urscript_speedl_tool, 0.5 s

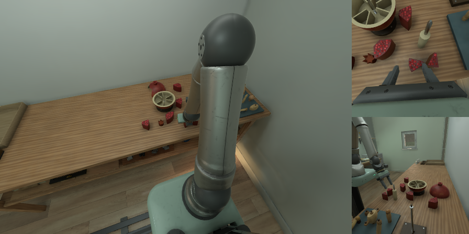R 59 659 478, -7 89 46, 99 -1 17, 62. Camera 736, 0 79 61, 100 0 0

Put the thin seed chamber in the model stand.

speedl(in_tool([0.007, -0.001, 0.002, -0.40, 0.01, 0.53]), a=5)
rq_move(111)
